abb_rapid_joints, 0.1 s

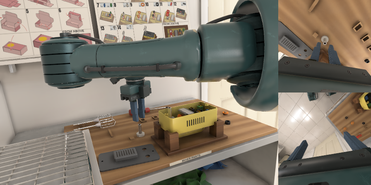R joints 133 15 -101 81 -49 98 -115, 416 -27 1236, 0 0 -100, 0 100 0, 110. L joints 70 93 -73 109 -90 87 76, 347 476 966, 0 0 -100, 87 -50 0, 24. Torso joints 411. Base. Camera -270 352 1213, 95 18 -25, 16 -98 -9
T_ROB_R: MoveAbsJ [132.9,14.6,-100.9,80.6,-49.4,97.8,-115.2], vmax, fine, tool0;
T_ROB_R: g_MoveTo 110.0;
T_ROB_L: MoveAbsJ [69.7,93.1,-72.8,108.8,-89.7,86.9,75.9], vmax, fine, tool0;
T_ROB_L: g_MoveTo 24.3;
Set_torso [410.9];
Set_base [0.0,0.0,0.0];

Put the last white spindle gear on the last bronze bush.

T_ROB_L: MoveAbsJ [69.4,93.1,-73.0,108.9,-89.8,86.5,75.9], vmax, fine, tool0;
Set_base [0.1,0.0,0.0];
